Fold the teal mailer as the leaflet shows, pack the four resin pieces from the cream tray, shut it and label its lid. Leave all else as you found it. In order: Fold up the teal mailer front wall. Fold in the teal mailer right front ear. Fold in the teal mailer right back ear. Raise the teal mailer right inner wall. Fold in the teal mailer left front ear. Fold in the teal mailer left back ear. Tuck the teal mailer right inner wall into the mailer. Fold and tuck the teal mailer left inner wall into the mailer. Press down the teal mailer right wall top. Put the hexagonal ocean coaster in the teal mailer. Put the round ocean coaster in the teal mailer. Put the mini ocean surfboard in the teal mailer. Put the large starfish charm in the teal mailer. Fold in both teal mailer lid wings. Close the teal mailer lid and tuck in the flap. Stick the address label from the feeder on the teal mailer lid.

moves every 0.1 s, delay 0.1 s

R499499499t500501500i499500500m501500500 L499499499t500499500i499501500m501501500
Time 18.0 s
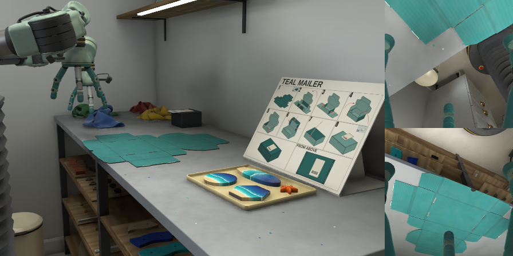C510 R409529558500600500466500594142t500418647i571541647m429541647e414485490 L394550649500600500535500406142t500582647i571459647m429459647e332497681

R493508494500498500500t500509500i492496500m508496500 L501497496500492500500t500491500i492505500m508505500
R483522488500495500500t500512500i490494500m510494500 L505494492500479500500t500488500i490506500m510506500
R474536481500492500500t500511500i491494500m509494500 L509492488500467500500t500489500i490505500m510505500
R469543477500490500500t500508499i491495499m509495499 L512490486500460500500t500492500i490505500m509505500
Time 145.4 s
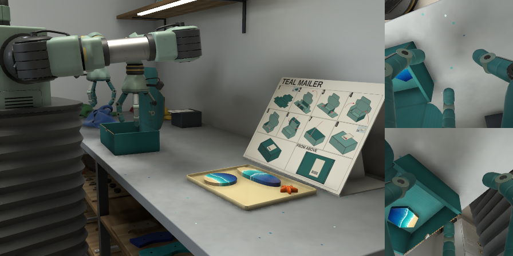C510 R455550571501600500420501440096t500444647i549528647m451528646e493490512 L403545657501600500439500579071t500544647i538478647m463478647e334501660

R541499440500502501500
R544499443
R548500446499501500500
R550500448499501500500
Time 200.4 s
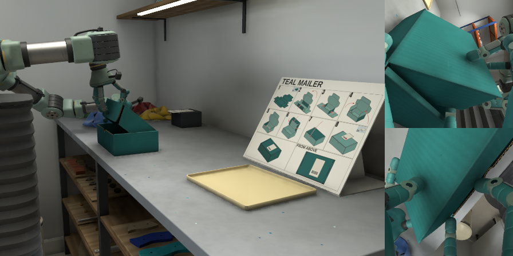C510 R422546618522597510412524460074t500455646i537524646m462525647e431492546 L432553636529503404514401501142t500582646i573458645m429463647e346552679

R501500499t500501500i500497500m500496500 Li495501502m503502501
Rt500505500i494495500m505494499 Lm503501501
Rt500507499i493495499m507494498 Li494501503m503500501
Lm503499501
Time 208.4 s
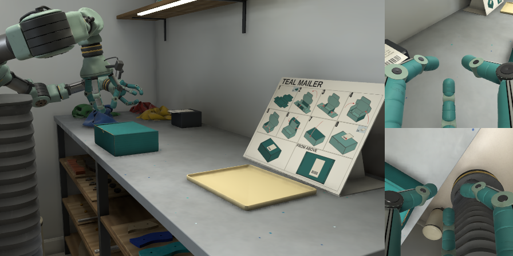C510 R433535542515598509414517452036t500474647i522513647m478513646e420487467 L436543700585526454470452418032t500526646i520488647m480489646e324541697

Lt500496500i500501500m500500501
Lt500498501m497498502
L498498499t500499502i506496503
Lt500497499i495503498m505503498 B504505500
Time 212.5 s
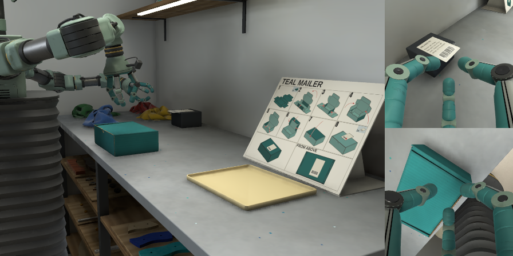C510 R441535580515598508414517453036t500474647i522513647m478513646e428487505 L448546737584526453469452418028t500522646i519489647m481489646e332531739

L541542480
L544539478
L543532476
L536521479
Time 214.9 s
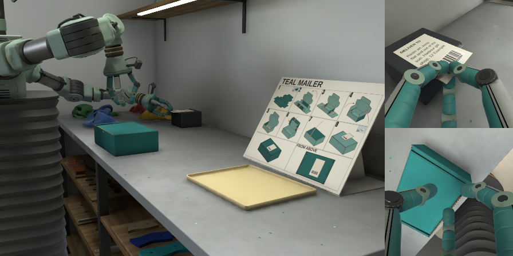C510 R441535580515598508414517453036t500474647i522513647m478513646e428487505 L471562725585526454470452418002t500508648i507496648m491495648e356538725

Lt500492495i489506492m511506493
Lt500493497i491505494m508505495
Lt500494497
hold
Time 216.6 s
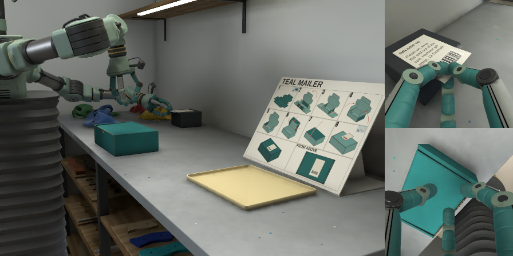C510 R444535584515599508414517453036t500474647i522513647m478513646e430486509 L471561725585526454470452418000t500506646i506496647m493493647e355538726

R511498534 L454475479t500493497i490506494m508508495
R512498533 L452470476t500494497i492505495m506507495
R514499533500501500500 L458470477i490505494m508507494
R515499533 L467471481t500492496i489506494m509507494
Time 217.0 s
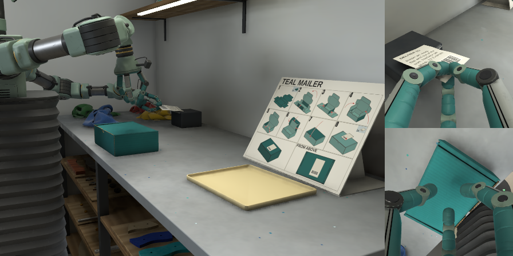C510 R448535596515599508414517453036t500474647i522513647m478513646e436485520 L457554719585526454471452417000t500507646i506497647m493494647e339537735

R515499533 L473472484t500493496i490505494m508507494
R514499533 L479475479498500500500t500494497i492505495m507506495
R513499533 L484480466495500501500
R513499533 L489485452492499502500
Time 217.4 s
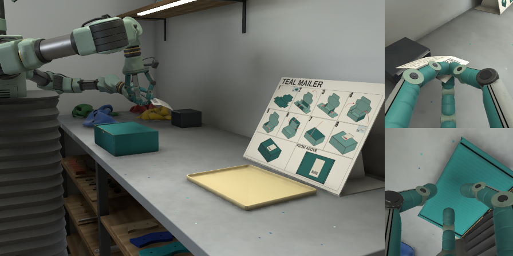C510 R453535606515599508413516453036t500474647i522513647m478513646e440484531 L449546713585526454471451418000t500507646i506497647m493494647e328532740

R513499532 L492488444490499503500
R513499530 L494489444490499503500
R512499527 L495491450491499503500
R510499524 L495492456492499502500
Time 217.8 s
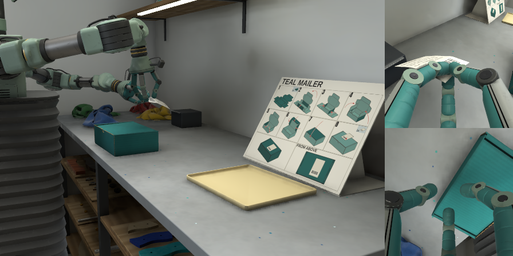C510 R457535617515599508413517453036t500474647i522513647m478513646e442484541 L447543697585524453473442423000t500507646i506497647m493494647e328527742

R509499522 L495492457492500502500e512502497
R509499524501501499500 L494492453492500503500e512528489
R509499524 L494492449491499503500e513544483
R507498518 L495491446491498503500
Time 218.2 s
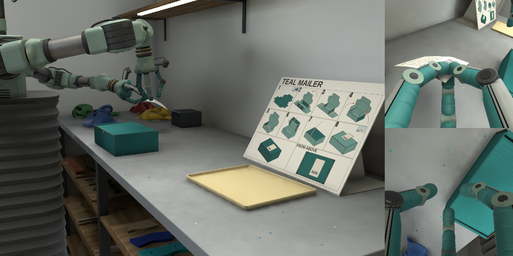C510 R461535626515599508413517454036t500474647i522513647m478513646e443483552 L445541681584522451476434429000t500507646i506497647m493494647e332530740

L495489446490497503500
R501498502500500500500 L495489444490497503500
L495489447490497503500
L496492461493498502500
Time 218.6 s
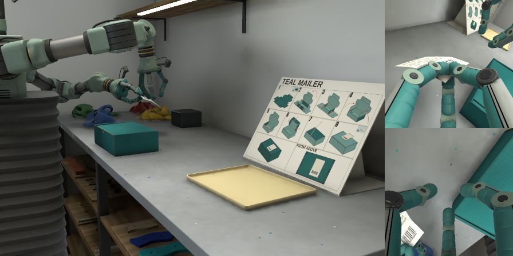C510 R462535629515599508413517454036t500474647i522513647m478513646e443483554 L444538666585520451480427435000t500507646i506497647m493494646e336541734

hold
hold
hold
hold
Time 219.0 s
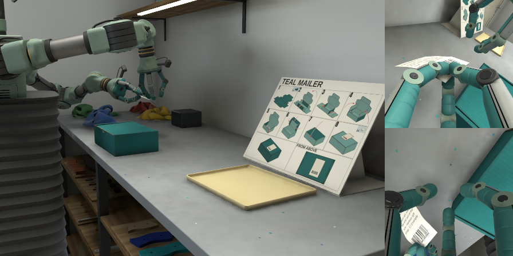C510 R462535629515599508413517454036t500474647i522513647m478513646e443483554 L443537658585519451482423438000t500507646i506497647m493494646e341548728

R499499499
hold
hold
L500499498
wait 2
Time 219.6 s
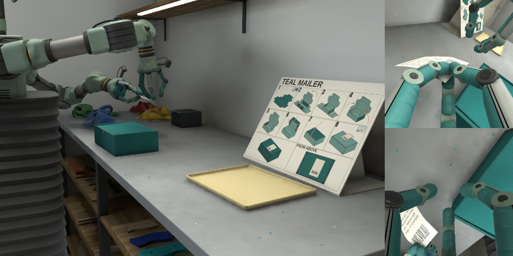C510 R462535629515599508413517454036t500474647i522513647m478513646e443483554 L443537658585519451481423438000t500507646i506497647m493494646e341548728

hold
L499499499
B497497500
B491490500
B481480500
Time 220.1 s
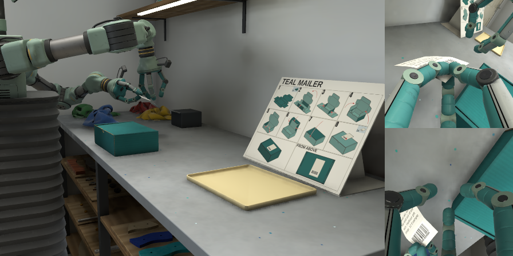C510 R462535628515599508413517454036t500474647i522513647m478513646e443483554 L443537658585519451482423439000t500507646i506497647m493494646e341548728

B472470501
B464461501
B458455501
B455453500
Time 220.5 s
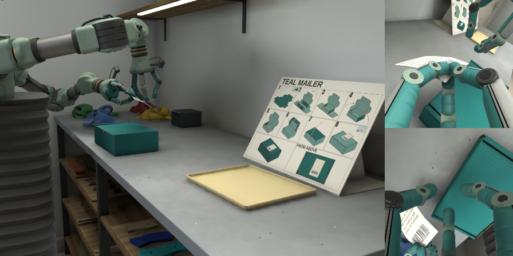C510 R455535608515599508413517454036t500474647i522513647m478513646e436483533 L436537638585519451481424438000t500507646i506497647m493494646e334548708

B455452500
B457454501
B461459501
B468466500
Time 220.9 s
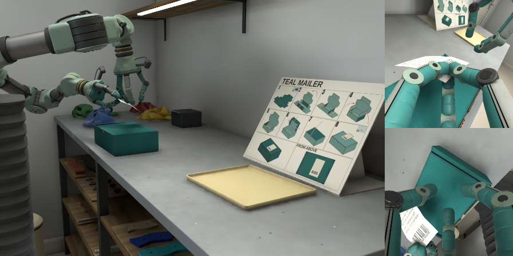C510 R447535587515599508413517454036t500474647i522513647m478513646e429483516 L428537616585519451482424438000t500507646i506497647m493494646e326548689

B476474500
B485484500
hold
hold
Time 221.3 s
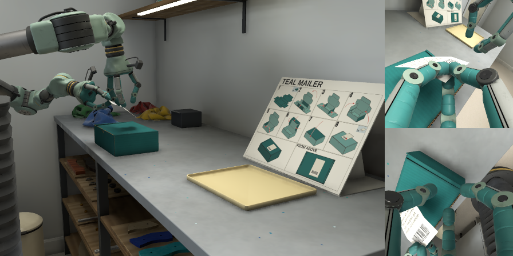C510 R443535574515598509413517454036t500474647i522513647m478513646e424483502 L424537603585519451482424438000t500507646i506497647m493494646e321548675

hold
hold
hold
hold
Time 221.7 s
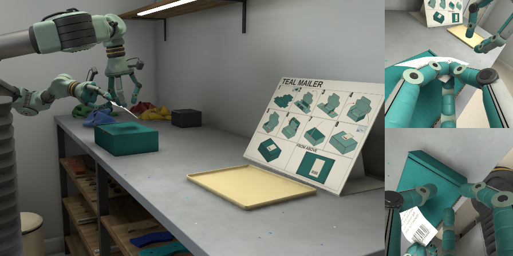C510 R443535576515599508413517454036t500474647i522513647m478513646e424483501 L424537606585519451482423438000t500507646i506497647m493494646e321548675

hold
hold
hold
hold
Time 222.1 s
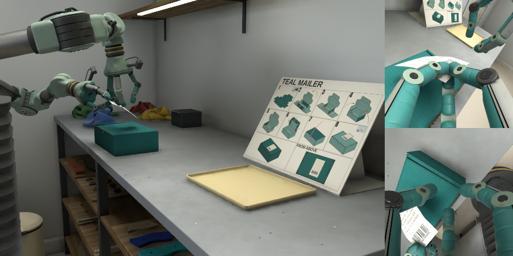C510 R443535575515599508413517454036t500474647i522513647m478513646e423483501 L424537605585519451482424438000t500507646i506497647m493494646e321548674

hold
hold
R516500510 L509509502
R534502522 L518520505
R547505535 L519528506
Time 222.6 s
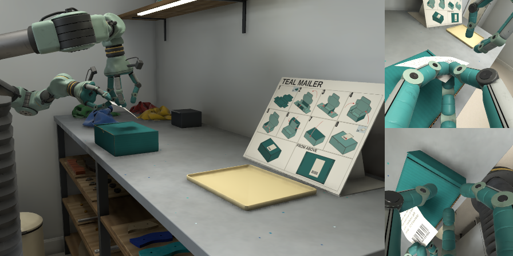C510 R443535576515599508413517454036t500474647i522513647m478513646e424483502 L424537605585519451482424438000t500507646i506497647m493494646e321548674

R546508542 L512528504
R531513549 L502522501
R513519553 L496515498
R495524556 L494509498
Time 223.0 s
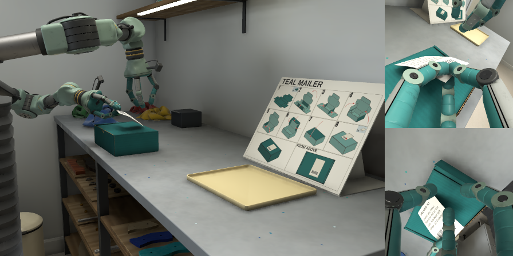C510 R459539590514599508413516454036t500474647i522513647m478513646e422486523 L429547607585519451482423438000t500507646i506497647m493494646e321552672

R484526555501499498500 L495506498
R478526548 L497504498
R477526538
R481529525 L499500498
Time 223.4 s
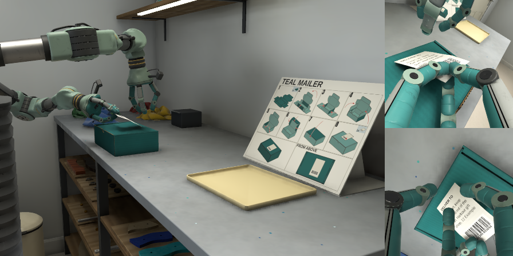C510 R454547608515599508413517453036t500474647i522513647m478513646e417492539 L428550606585519451482423438000t500507646i506497647m493494646e319553672

R487533514
R493533506
R497527502500500500500
R498517499
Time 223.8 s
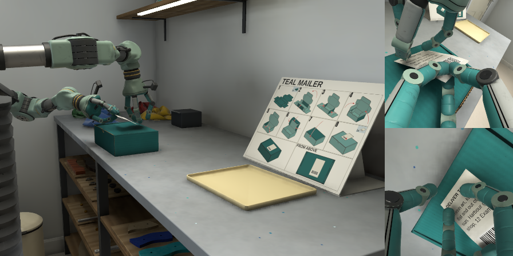C510 R451558613515598508413518453036t500474647i522513647m478513646e416498542 L428550606585519451482423438000t500507646i506497647m493494646e319553671

hold
Rm499501501 Lt500493496i491506494m509507494
R499505498i501502501 Lt500492496i490507494m510508494
Rm499502502 Li488507493m511508493
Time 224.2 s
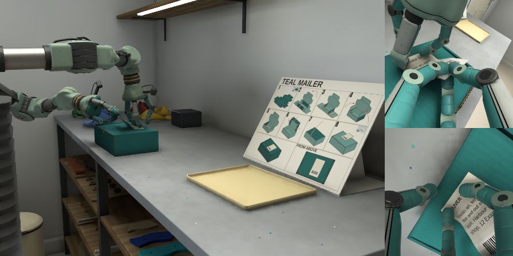C510 R450559613516598508413518453035t500474647i522511646m478511646e416499542 L428550606585519451482423438000t500507646i505496647m492493647e319553671

Ri501503501m499503502 Lt500492496
Lt500494497i491506494m509508494
Ri501503502 Lt500503499i500501497m501503497
Ri501503502m498503502 Lt500513500i511495499m491497499
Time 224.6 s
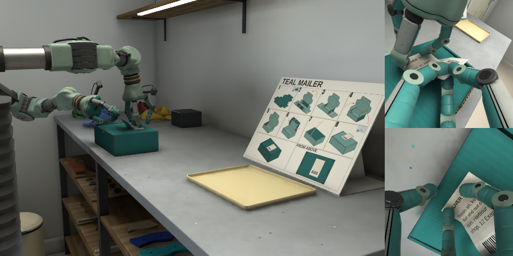C510 R450559613515598508413517453035t500474647i522512646m479512646e416499542 L428550606585519451482423438000t500506646i505496647m492493647e319553671

Ri501504502 Lt500516500i514493500m488496500
Lt500513501m488497500
Rm497503502 Lm490498500
hold
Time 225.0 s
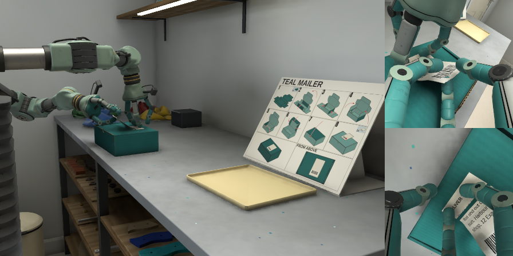C510 R450559613516598508413518453035t500474647i522512646m479512646e416499542 L428550606585519451482424438027t500522646i518490646m481488646e319553672

Ri502504502 Lm495501500
Rm497504502 L499499499
L496498500m498502501
Ri503505502m496504502 L494498502m500503501
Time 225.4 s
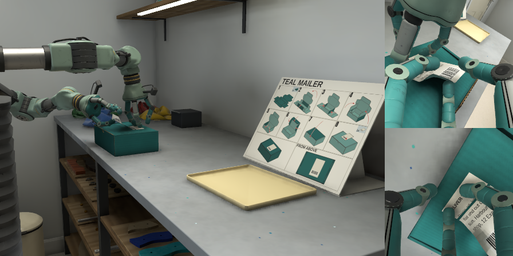C510 R450559613515598508413518453035t500474647i522512646m478513646e416499542 L428550606585519451482424438032t500523647i519489647m477486646e319553672

L492497503
L488496505m503504499
L483495507m504505498
L478494510m504506498
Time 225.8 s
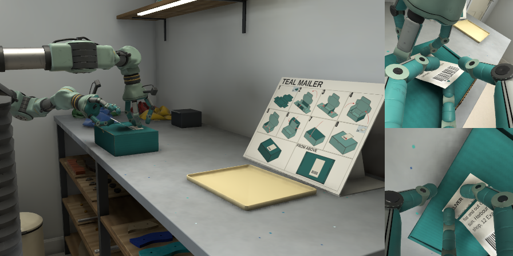C510 R450559613515598508413517453036t500474647i521515646m478513647e416499542 L425549608585519451482424438033t500523647i519489647m476484648e316552673

Ri505501502 L475493511m505508497
L477493510m505510497
Ri505499501 Lm504510497
Ri504499501m497502501
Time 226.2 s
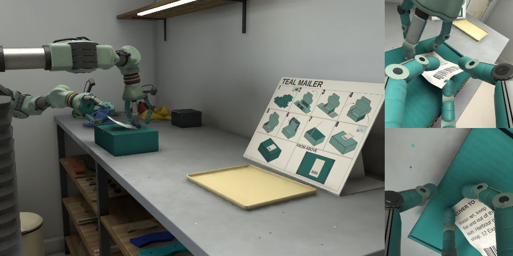C510 R450559613515599508413517453038t500474647i522516647m477514647e416499542 L419548611585519451482424438030t500523647i519489647m480489647e310551676

Ri504499501m497502501 L499499499
Ri504498501m497502501 Lm501500500
Lm500499500
Lm500498500
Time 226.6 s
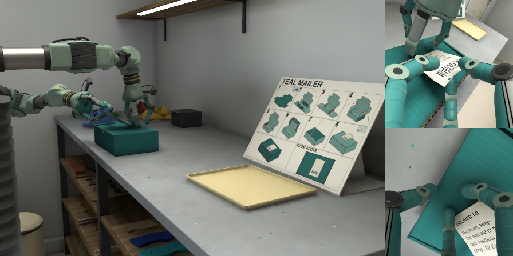C510 R450559613515599508413517453037t500474647i522515646m477514647e416499543 L417548612585519451482424438027t500523647i519489647m482494645e309550677

Ri504497502 Lm499497501
L500499499m499496501
Rm498502502 L501499500
Ri504497502 Lm499497501
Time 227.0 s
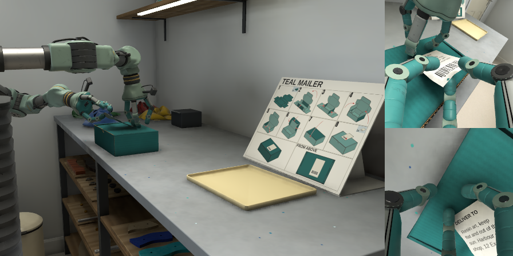C510 R450559613515599508413517453037t500474647i522515647m477513647e416499543 L417547612585519451482423438028t500523647i519489647m481490646e309550677

Ri505496501
Ri505496501 L500499499m499498500
Rm498502501 Lm499499500
hold
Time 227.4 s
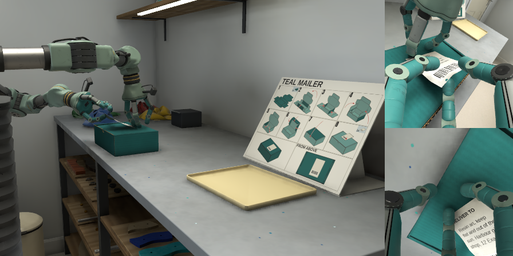C510 R450559613515599508413517453037t500474647i523512647m478513647e416499543 L418548612585519451482423438030t500523647i519489647m481488647e309550677

Ri503499501 Lm499500500
hold
Ri503500501 L502500499m499501500
Ri502500501 L504501499
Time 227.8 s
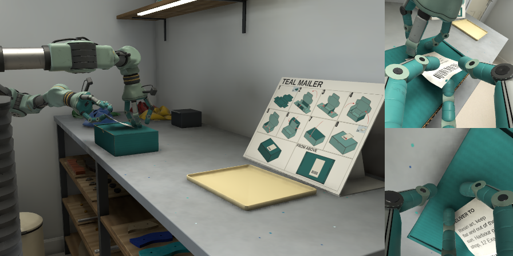C510 R450559613515599508413517453037t500474647i524511647m477513647e416499543 L418547612585519451482424438030t500523647i519489647m480488647e309550677

L507502500m500501500
Ri502501501 L508503500
hold
Lm501500500
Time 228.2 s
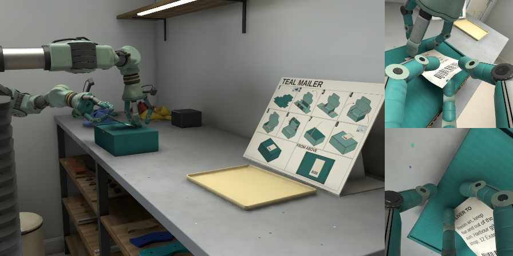C510 R450559613515599508413517453037t500474647i523512647m477513647e416499543 L420549613585519451482424438030t500523647i519489647m479489647e310550677

Ri502501501 L501499499
Ri502502501
Ri501502501
hold
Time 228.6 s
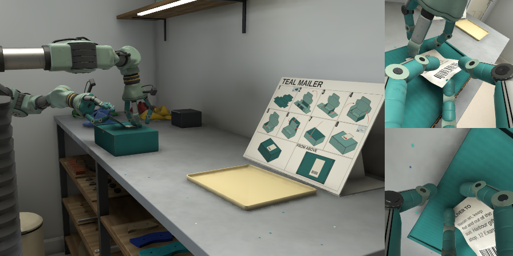C510 R450559613515599508413517453037t500474647i523512647m477514647e416499543 L420549613585519451482423438030t500523647i519489647m480489646e311550677

R501502498i501502501m498501501
R500492498
R500484497499500500500t500505500i496499500m503498500 L501499498
R499481496498500503500i495498500m504497500 L504499496
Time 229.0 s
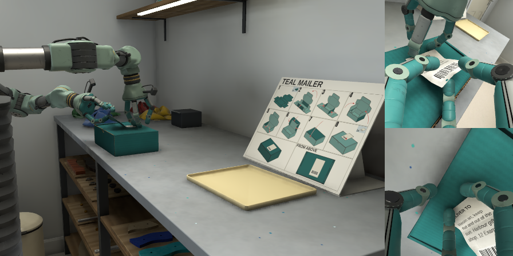C510 R450559613515599508413517453038t500474647i523513647m476514647e416498543 L420549613585519451482423438030t500523647i519489647m480489646e311550677

R497482495497500506500t500505500i494497499m505496499 L506499492
R495486494496500508500t500501499i497499499m502498499 L507499490
R496489494495500509500t500505498i494496497m506496497 L508500489
R496490494495500509500t500501500i499499500m501500500 L509501490e513503494
